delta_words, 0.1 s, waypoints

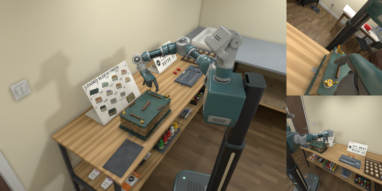R 47 902 1260, 0 100 0, 79 0 -61, 96, tips 15 -12 123, 24 106 124, 6 106 125, -10 41 66, -22 40 59. Base. Camera 1062, 0 61 79, 100 0 0

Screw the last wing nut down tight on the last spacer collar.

R up 11 ccw 6t500500500i500500500m500500500r500500500l500500499 B500500500
